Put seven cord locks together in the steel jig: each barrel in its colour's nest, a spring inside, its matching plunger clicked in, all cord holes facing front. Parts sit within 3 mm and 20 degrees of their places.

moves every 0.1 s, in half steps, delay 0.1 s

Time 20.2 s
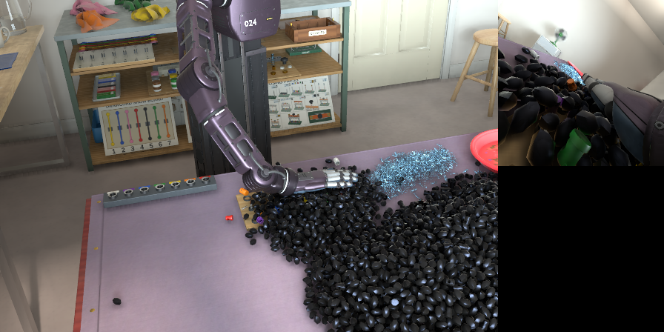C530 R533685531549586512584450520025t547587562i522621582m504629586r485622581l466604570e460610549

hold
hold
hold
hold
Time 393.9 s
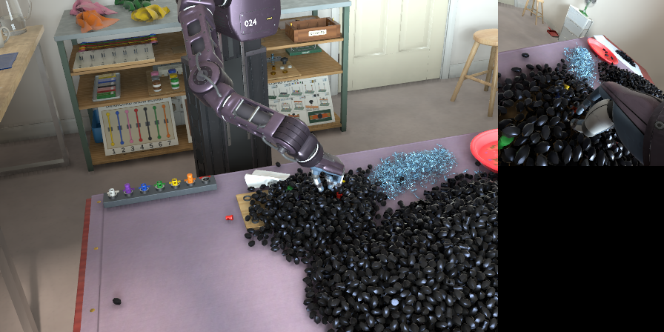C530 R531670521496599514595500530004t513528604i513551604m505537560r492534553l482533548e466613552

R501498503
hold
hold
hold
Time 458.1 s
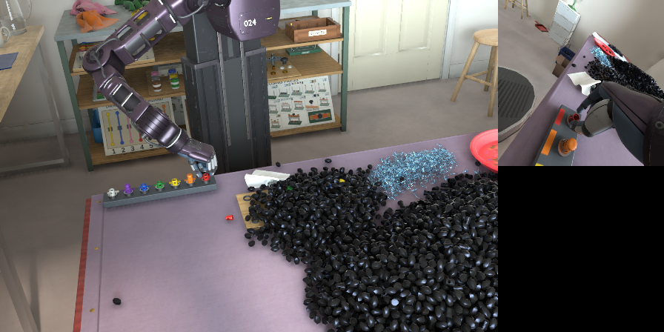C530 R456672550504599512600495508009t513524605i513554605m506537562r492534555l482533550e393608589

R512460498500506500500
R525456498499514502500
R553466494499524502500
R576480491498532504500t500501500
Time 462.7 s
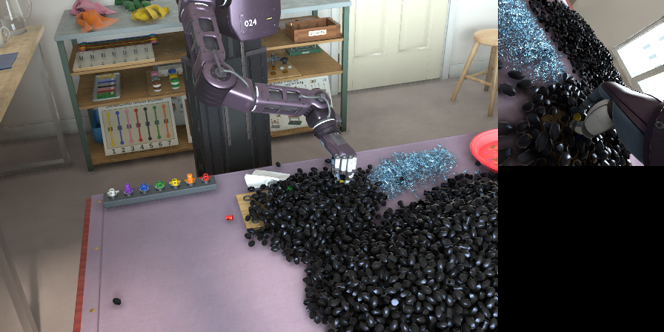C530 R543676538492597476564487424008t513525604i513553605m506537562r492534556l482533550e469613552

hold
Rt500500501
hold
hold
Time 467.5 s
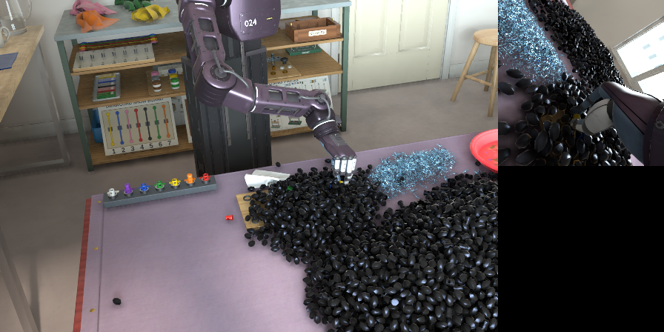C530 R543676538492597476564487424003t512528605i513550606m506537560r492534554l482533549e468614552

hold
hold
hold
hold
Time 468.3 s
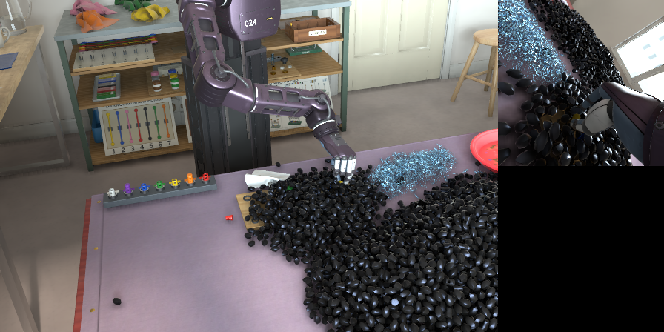C530 R543676538492597476564487424003t512528605i513550606m506537560r492534554l482533549e468614552

R500494500
R499490502
R499488502e501490494
R497486501e499488491
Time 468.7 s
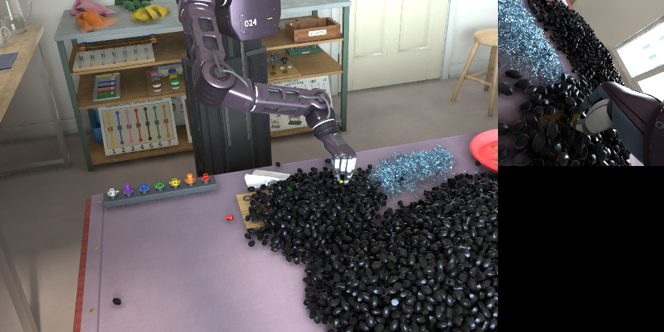C530 R543675538492597476564487424004t512528605i513550606m506537560r492534554l482533549e468613552

R496484500
R492480499
R491476501
R488472502
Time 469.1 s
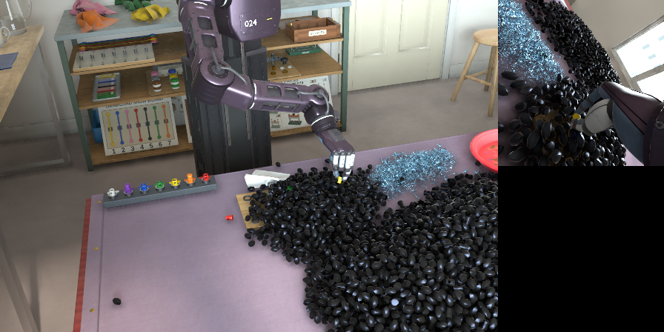C530 R541672538492597476564487424004t512528605i513550606m506537560r492534554l482533549e466610550

R486472503
R490482502
hold
R501498503499500502500
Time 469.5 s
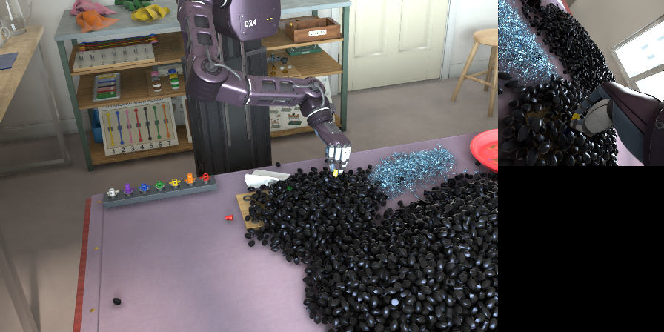C530 R539667538492597476564487424003t512528605i513550606m506537560r492534554l482533549e464609549

hold
hold
hold
hold
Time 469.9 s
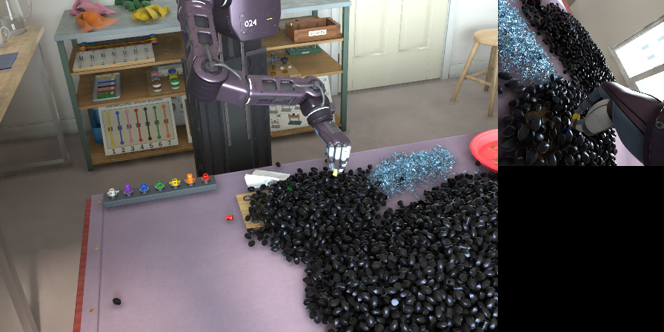C530 R539667538491597476564487424003t512528605i513550606m506537560r492534554l482533549e464609549

hold
hold
hold
hold
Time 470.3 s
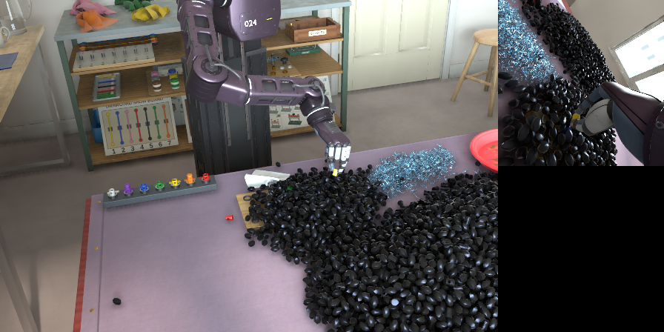C530 R539667538491597476564487424003t512528605i513550606m506537560r492534554l482533549e464609549

hold
hold
hold
hold
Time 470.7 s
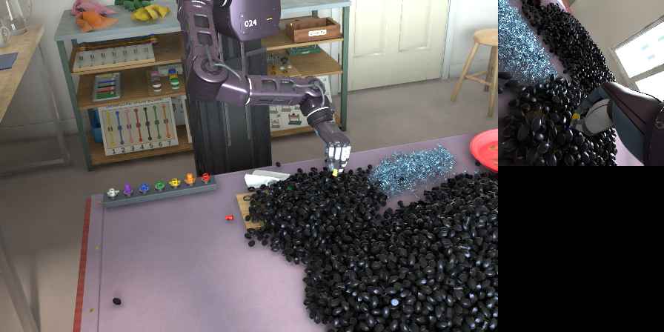C530 R539667538491597476564487424003t512528605i513550606m506537560r492534554l482533549e464609549

hold
hold
hold
hold
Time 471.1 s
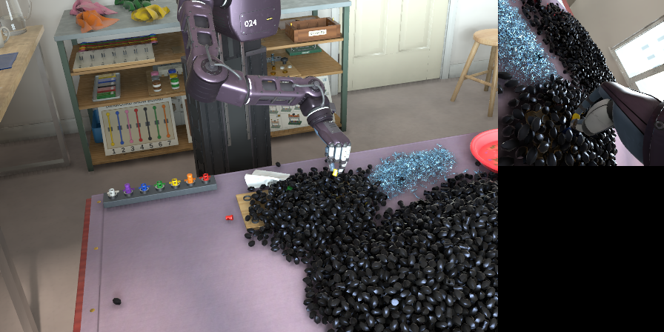C530 R539667538491597476564487424003t512528605i513550606m506537560r492534554l482533549e464609549

hold
hold
hold
hold
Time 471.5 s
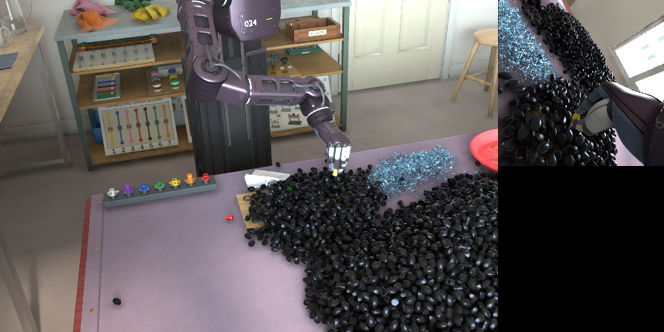C530 R539667538491597476564487424003t512528605i513550606m506537560r492534554l482533549e464609549

hold
hold
hold
R493482501501500498500
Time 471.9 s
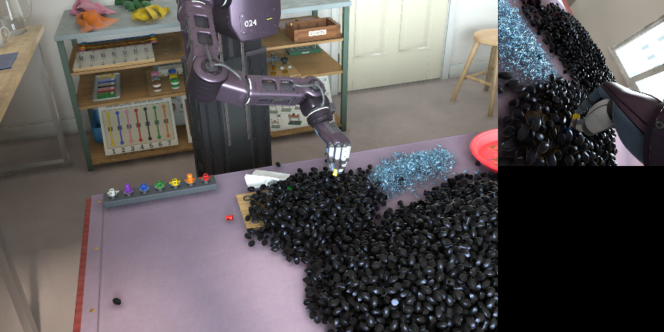C530 R539667538491597476564487424003t512528605i513550606m506537560r492534554l482533549e464609549

R482468501502500496500
R457468504504500495500
R434478507507500494500e427480488
R413490506510502491500e403480493
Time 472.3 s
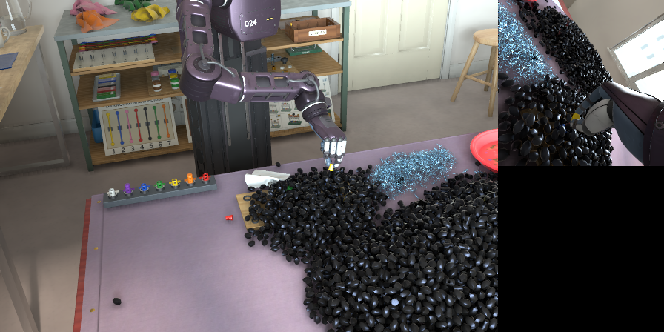C530 R533662538494597478563487424003t512528605i513550606m506537560r492534554l482533549e455606547

R399496507511502489500e389478501
R392498508511502489500
R390498508511502489500
R392500508513502490500
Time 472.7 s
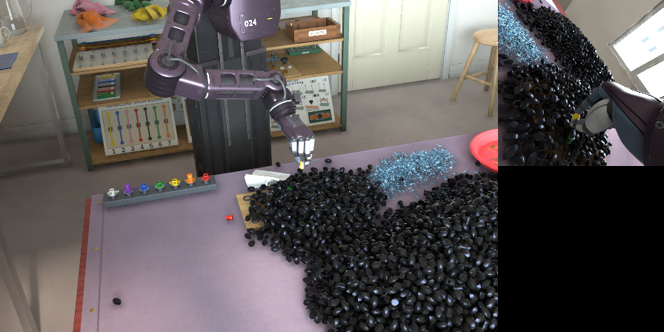C530 R513661539501599485562488422003t512528605i513550606m506537560r492534554l482533549e431601548

R392500508513500490500
R390500508511500489500
R393498507511502489500
R393500507511502489500
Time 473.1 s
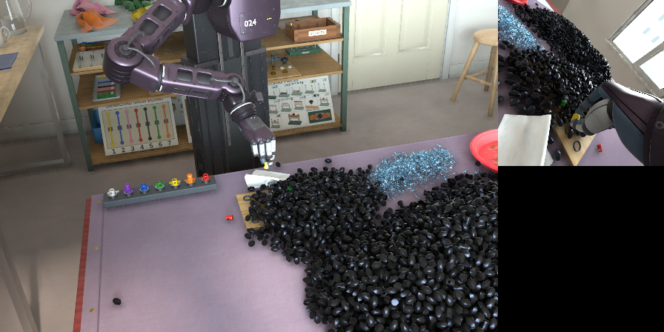C530 R491661541509599493560489421003t512528605i513550606m506537560r492534554l482533549e408592558

R393500507511502489500
R390500508511500489500
R391500506511500489500
R391500506512502488500
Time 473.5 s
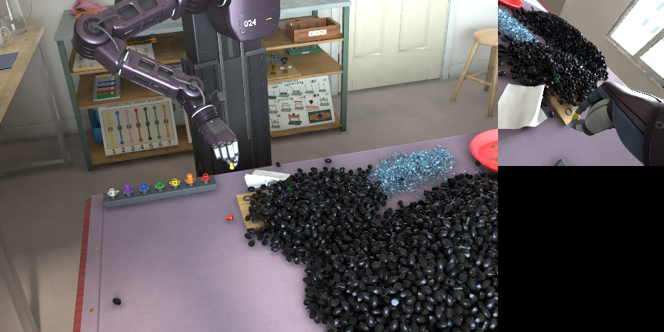C530 R469661543516599501559491420003t512528605i513550606m506537560r492534554l482533549e393579570

R395500506511502489500
R411500506510500491500
R429502504509500493500
R438502504509502495500
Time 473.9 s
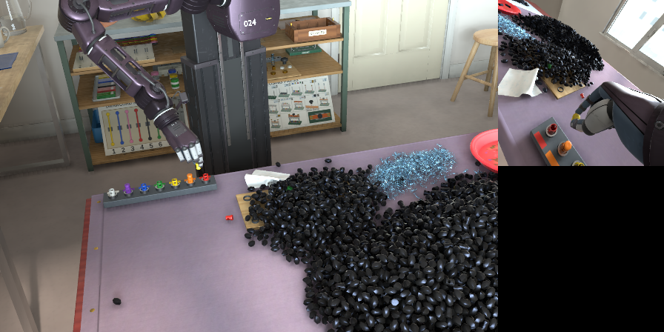C530 R448661544524597508558492419003t512528605i513550606m506537560r492534554l482533549e386570580

R442506504506502496500
R448510504506500496500
R464518504506500496500e480552561
R481526503504500495500e493544532
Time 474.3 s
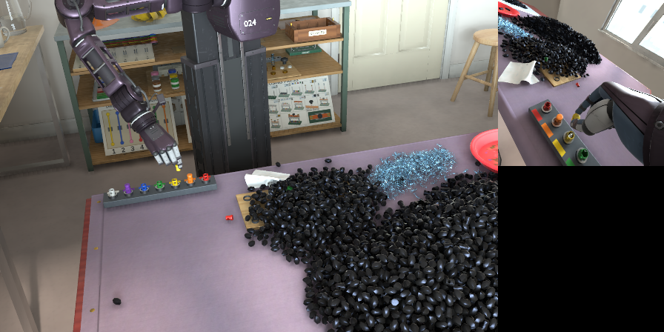C530 R437663545527596512557494418003t512528605i513550606m506537560r492534554l482533549e381576594

R494526499
hold
hold
hold
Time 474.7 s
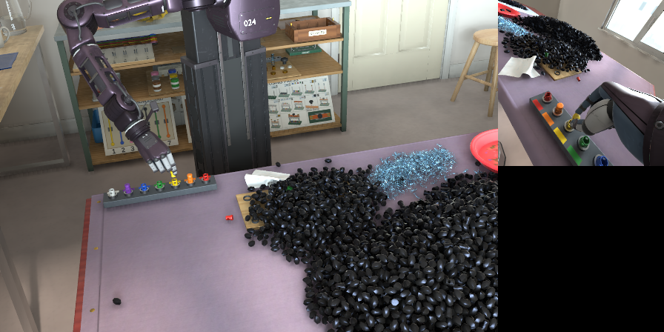C530 R436667545528595513557494418003t512528605i513550606m506537560r492534554l482533549e381580595

hold
hold
R503498499
hold
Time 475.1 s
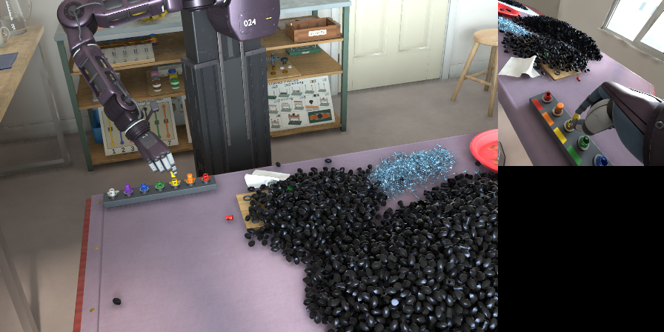C530 R436667545528595513557494418003t512528605i513550606m506537560r492534554l482533549e381580595

hold
hold
hold
hold
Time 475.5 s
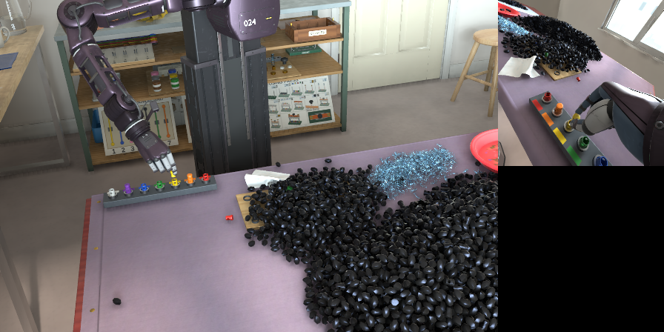C530 R436667545528595513557494418003t512528605i513550606m506537560r492534554l482533549e381580595

hold
hold
hold
hold
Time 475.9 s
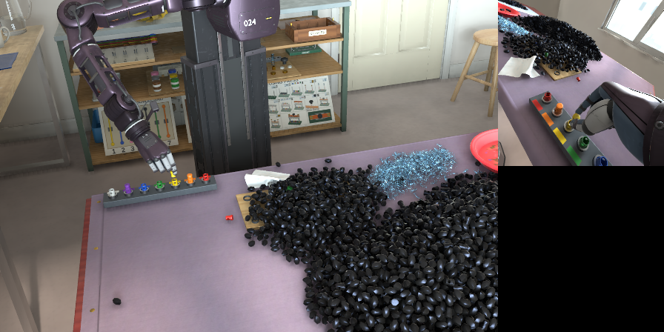C530 R436667545528595513557494418003t512528605i513550606m506537560r492534554l482533549e381580595

hold
hold
hold
hold
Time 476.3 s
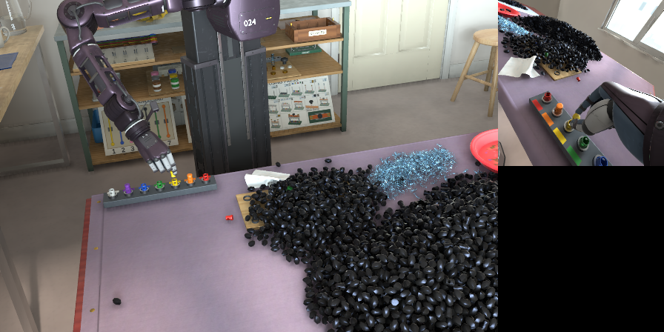C530 R436667545528595513557494418003t512528605i513550606m506537560r492534554l482533549e381580595

hold
hold
hold
hold
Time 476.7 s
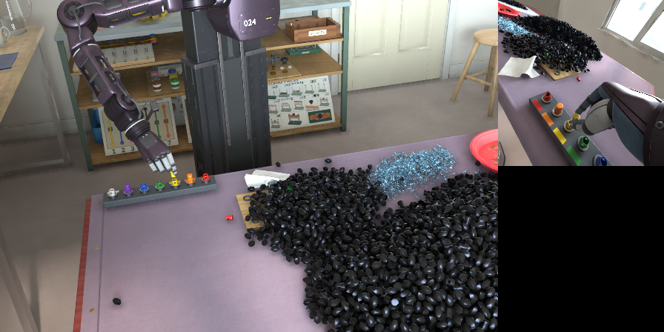C530 R436667545528595513557494418003t512528605i513550606m506537560r492534554l482533549e381580595

hold
hold
hold
hold
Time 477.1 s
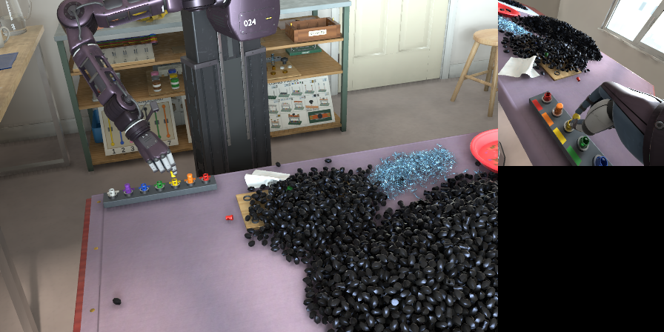C530 R436667545528595513557494418003t512528605i513550606m506537560r492534554l482533549e381580595

hold
hold
hold
R504500502500516500500
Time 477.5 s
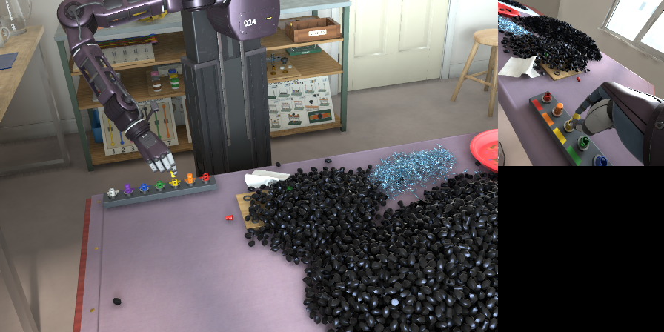C530 R436667545528595513557494418003t512528605i513550606m506537560r492534554l482533549e381580595

R504500502500532500500
R502500501500540500500
R501500503500538500500
R501500503499538502500
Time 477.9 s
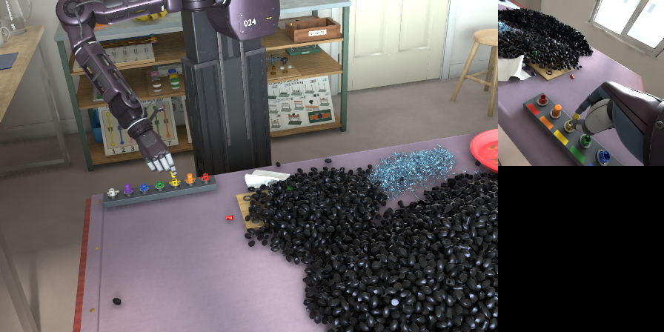C530 R436667545531595507538494408003t512528605i513550606m506537560r492534554l482533549e382576592

R503500503499540502500e509490473
R503500503500540500500
R504502502500540500500e511498470
R501502503500538500500e515500465
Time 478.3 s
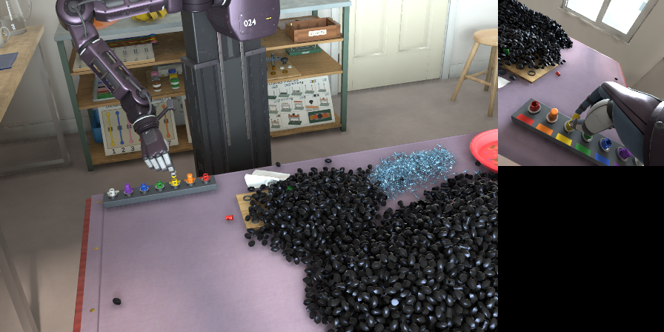C530 R436667545531595498511494401003t512528605i513550606m506537560r492534554l482533549e383574587

R503502503500538500500
R504500502500540500500
R504500502499540502500e518512462
R503500503499540502500
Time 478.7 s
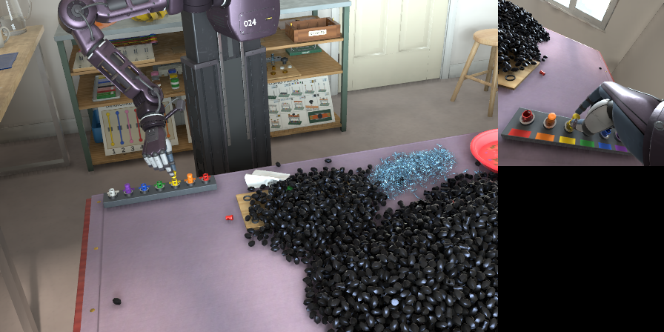C530 R436667545530595489483494402003t512528605i513550606m506537560r492534554l482533549e387575580

R503502503500538500500
R504502502500538500500
R504502502499536502500
R504500502501524503500
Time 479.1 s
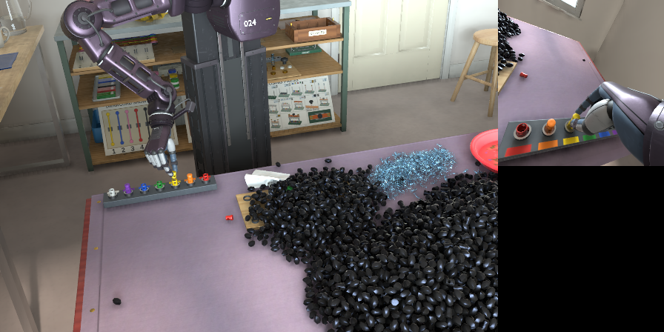C530 R436668546526595482458494410003t512528605i513550606m506537560r492534554l482533549e391579573

R502500501502510501500
R502500501500502500500
hold
hold
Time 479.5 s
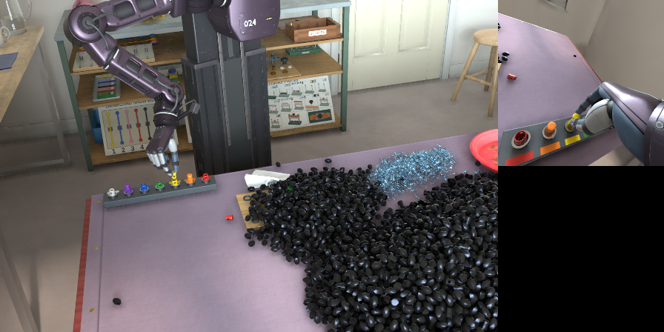C530 R436668546524595480451494413003t512528605i513550606m506537560r492534554l482533549e392579571

hold
R500502500502506501500
R500504500506510501500
R500506500504508500500
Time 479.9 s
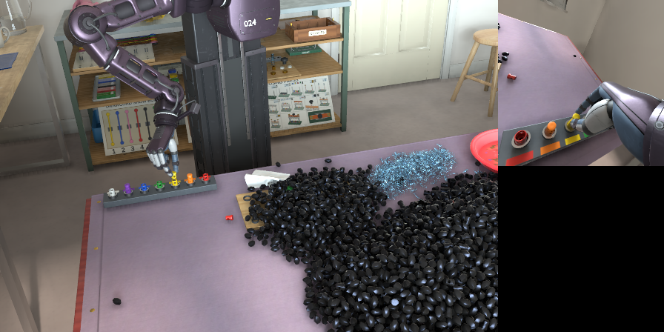C530 R436668546523595481449495414003t512528605i513550606m506537560r492534554l482533549e393579571

R502506501
R502508501
R502508501
R502506501
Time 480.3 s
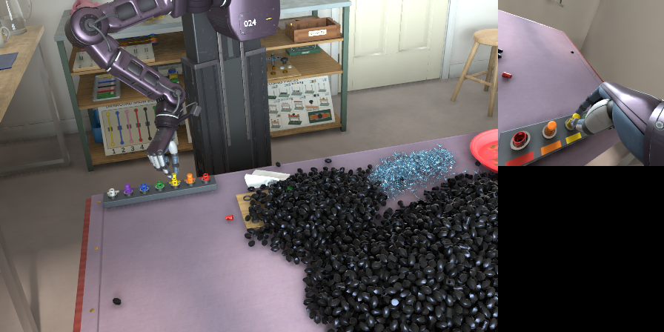C530 R436670546523596481447496415003t512528605i513550606m506537560r492534554l482533549e394580569

hold
R500502500
Rt500503499i500497499
R502500501t500501500i500499500
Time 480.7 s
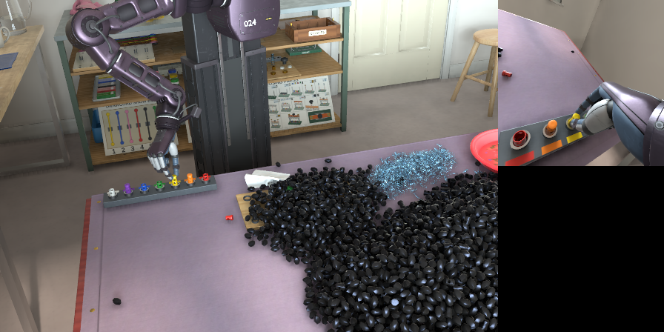C530 R436670546523596481447496415003t512528605i513550606m506537560r492534554l482533549e394581569

Rt500499500i500501500
Rt500497500i500503500
Rt500495500i500505500
hold
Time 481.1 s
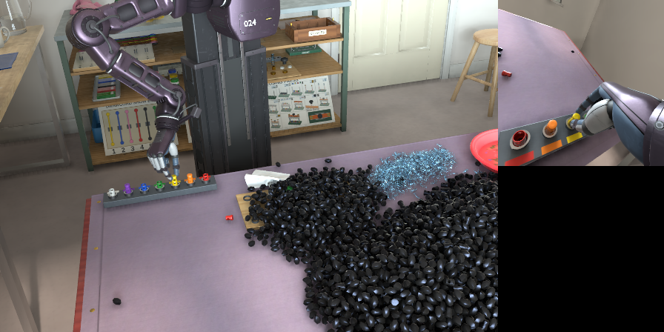C530 R436670546523596481447496415008t512525605i513553606m506537560r492534554l482533549e394581569

Rt500499500m500500501r500500501l500500501
hold
Ri500500499
Rm500500501r500500501
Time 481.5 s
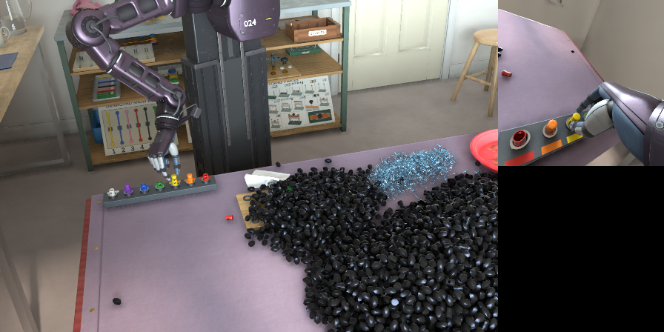C530 R436670546523596481447496415010t512523605i513555606m506537561r492534555l482533549e394581569

hold
Ri499500500
Rm500500501
hold
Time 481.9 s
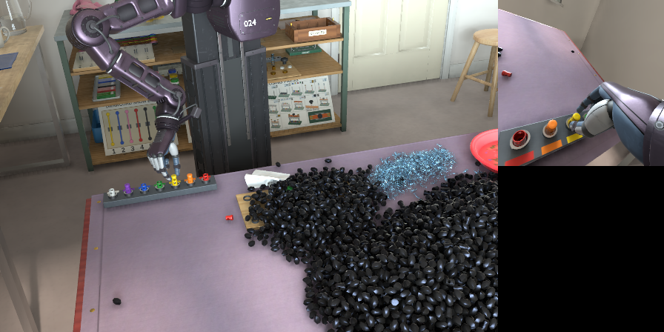C530 R436670546523596481447496415010t512524605i513555605m506537562r492534555l482533549e394581569

hold
hold
hold
hold
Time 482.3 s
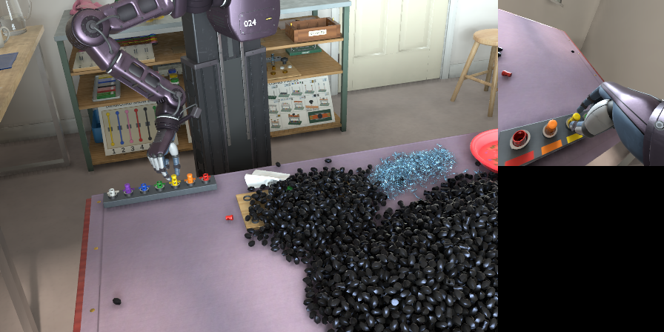C530 R436670546523596481447496415010t512524605i512555605m506537562r492534555l482533549e394581569

hold
hold
hold
hold
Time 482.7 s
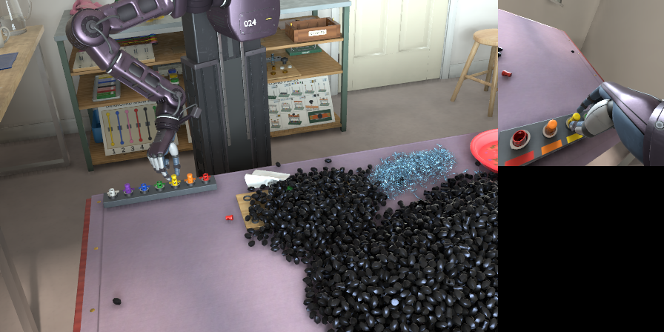C530 R436670546523596481447496415010t512524605i512555605m506537562r492534555l482533549e394581569

hold
hold
hold
hold
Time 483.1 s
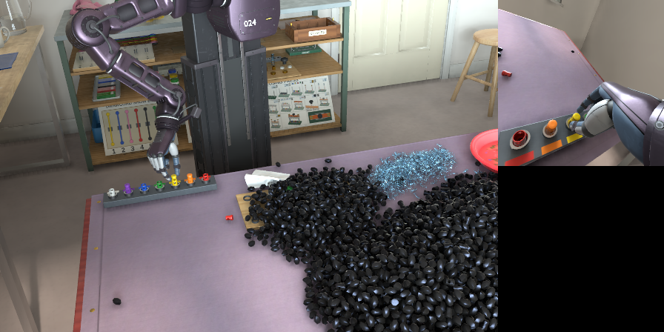C530 R436670546523596481447496415010t512524605i512555605m506537562r492534555l482533549e394581569

hold
hold
hold
hold
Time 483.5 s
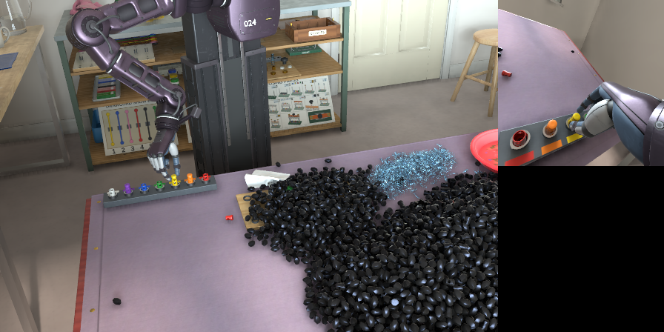C530 R436670546523596481447496415010t512524605i512555605m506537562r492534555l482533549e394581569

hold
hold
hold
hold
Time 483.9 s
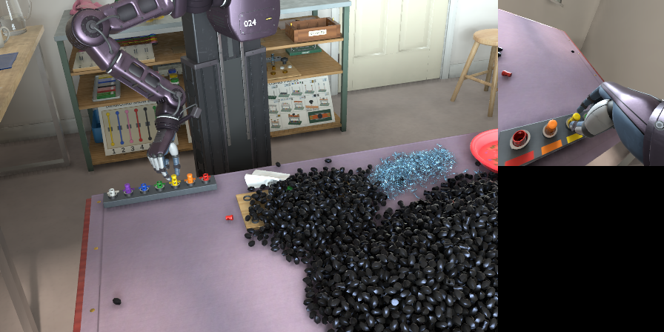C530 R436670546523596481447496415010t512524605i512555605m506537562r492534555l482533549e394581569

hold
hold
R502488501
R502476501502498501500
